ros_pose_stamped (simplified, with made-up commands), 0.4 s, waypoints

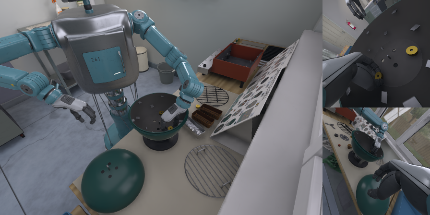R 480 -139 1002, 6 8 -99, 54 84 10, 33, tips 15 23 124, 23 71 125, 7 71 125. L 585 199 901, 5 3 -100, -8 100 3, 17, tips 14 -31 124, 23 -64 125, 6 -63 124. Base. Camera 1033 8 1492, -69 23 -68, 37 93 -5
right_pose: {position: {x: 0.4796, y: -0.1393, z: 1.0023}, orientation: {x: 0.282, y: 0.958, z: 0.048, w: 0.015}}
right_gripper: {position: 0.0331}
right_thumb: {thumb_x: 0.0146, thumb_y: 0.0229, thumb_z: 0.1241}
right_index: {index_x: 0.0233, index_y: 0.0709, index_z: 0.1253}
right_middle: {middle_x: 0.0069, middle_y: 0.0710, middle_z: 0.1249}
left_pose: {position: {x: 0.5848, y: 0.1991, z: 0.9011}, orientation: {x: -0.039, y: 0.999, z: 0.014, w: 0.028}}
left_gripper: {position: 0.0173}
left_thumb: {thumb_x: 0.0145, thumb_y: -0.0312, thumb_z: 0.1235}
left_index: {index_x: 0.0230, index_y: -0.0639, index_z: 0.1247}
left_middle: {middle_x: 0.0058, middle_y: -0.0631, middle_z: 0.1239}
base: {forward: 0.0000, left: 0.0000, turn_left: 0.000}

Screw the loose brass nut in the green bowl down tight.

right_pose: {position: {x: 0.4793, y: -0.1392, z: 1.0025}, orientation: {x: 0.282, y: 0.958, z: 0.048, w: 0.015}}
right_gripper: {position: 0.0328}
right_thumb: {thumb_x: 0.0147, thumb_y: 0.0228, thumb_z: 0.1241}
right_index: {index_x: 0.0233, index_y: 0.0712, index_z: 0.1253}
right_middle: {middle_x: 0.0069, middle_y: 0.0711, middle_z: 0.1248}
left_pose: {position: {x: 0.5843, y: 0.1984, z: 0.9011}, orientation: {x: -0.013, y: 0.999, z: 0.017, w: 0.030}}
left_gripper: {position: 0.0028}
left_thumb: {thumb_x: 0.0153, thumb_y: -0.0382, thumb_z: 0.1215}
left_index: {index_x: 0.0229, index_y: -0.0608, index_z: 0.1237}
left_middle: {middle_x: 0.0058, middle_y: -0.0611, middle_z: 0.1229}
